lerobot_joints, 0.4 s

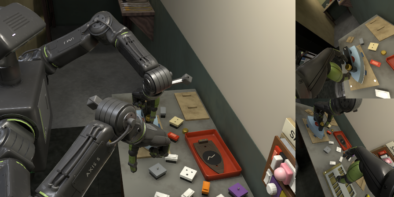R joints 129 78 -95 120 108 -78 11, 379 -276 212, 0 0 -100, 82 57 0, 68, tips 15 5 125, 24 88 126, 6 88 126, -10 40 66, -21 39 59. L joints 123 -6 -116 73 122 -112 165, 437 13 139, 1 0 -100, 16 -99 0, 37, tips 15 -21 124, 24 -73 126, 7 -73 125, -10 -40 66, -21 -39 59. Torso joints 270. Base. Camera 271 -856 782, 15 82 -55, 99 -16 3
{"right_j1.pos": 128.8, "right_j2.pos": 78.2, "right_j3.pos": -94.6, "right_j4.pos": 119.9, "right_j5.pos": 107.6, "right_j6.pos": -78.0, "right_j7.pos": 11.4, "right_grip.pos": 71, "right_thumb_x.pos": 15.3, "right_thumb_y.pos": 5.2, "right_thumb_z.pos": 124.7, "right_index_x.pos": 24.1, "right_index_y.pos": 88.1, "right_index_z.pos": 125.7, "right_middle_x.pos": 6.1, "right_middle_y.pos": 88.5, "right_middle_z.pos": 125.5, "right_ring_x.pos": -9.7, "right_ring_y.pos": 40.2, "right_ring_z.pos": 65.6, "right_little_x.pos": -21.4, "right_little_y.pos": 39.4, "right_little_z.pos": 59.2, "left_j1.pos": 123.2, "left_j2.pos": -6.2, "left_j3.pos": -115.7, "left_j4.pos": 73.1, "left_j5.pos": 121.8, "left_j6.pos": -111.8, "left_j7.pos": 165.1, "left_grip.pos": 38, "left_thumb_x.pos": 14.9, "left_thumb_y.pos": -20.9, "left_thumb_z.pos": 124.4, "left_index_x.pos": 24.1, "left_index_y.pos": -72.6, "left_index_z.pos": 125.7, "left_middle_x.pos": 6.5, "left_middle_y.pos": -72.6, "left_middle_z.pos": 125.0, "left_ring_x.pos": -9.9, "left_ring_y.pos": -40.2, "left_ring_z.pos": 65.8, "left_little_x.pos": -21.3, "left_little_y.pos": -39.0, "left_little_z.pos": 59.4, "t1.pos": 269.9, "forward.pos": 0.0, "left.pos": 0.0, "turn_left.pos": 0.0}

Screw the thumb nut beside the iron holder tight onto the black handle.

{"right_j1.pos": 128.9, "right_j2.pos": 78.1, "right_j3.pos": -94.6, "right_j4.pos": 119.8, "right_j5.pos": 107.7, "right_j6.pos": -78.1, "right_j7.pos": 11.4, "right_grip.pos": 71, "right_thumb_x.pos": 15.2, "right_thumb_y.pos": 4.7, "right_thumb_z.pos": 124.7, "right_index_x.pos": 24.2, "right_index_y.pos": 88.3, "right_index_z.pos": 125.7, "right_middle_x.pos": 6.1, "right_middle_y.pos": 89.4, "right_middle_z.pos": 125.5, "right_ring_x.pos": -9.7, "right_ring_y.pos": 40.2, "right_ring_z.pos": 65.6, "right_little_x.pos": -21.0, "right_little_y.pos": 39.5, "right_little_z.pos": 59.3, "left_j1.pos": 128.4, "left_j2.pos": -13.9, "left_j3.pos": -136.3, "left_j4.pos": 63.4, "left_j5.pos": 148.4, "left_j6.pos": -107.4, "left_j7.pos": 172.7, "left_grip.pos": 38, "left_thumb_x.pos": 14.7, "left_thumb_y.pos": -20.9, "left_thumb_z.pos": 124.4, "left_index_x.pos": 24.3, "left_index_y.pos": -71.8, "left_index_z.pos": 125.9, "left_middle_x.pos": 6.6, "left_middle_y.pos": -72.7, "left_middle_z.pos": 125.1, "left_ring_x.pos": -9.9, "left_ring_y.pos": -40.4, "left_ring_z.pos": 65.9, "left_little_x.pos": -21.1, "left_little_y.pos": -39.6, "left_little_z.pos": 58.6, "t1.pos": 269.3, "forward.pos": -0.1, "left.pos": 0.1, "turn_left.pos": 0.0}
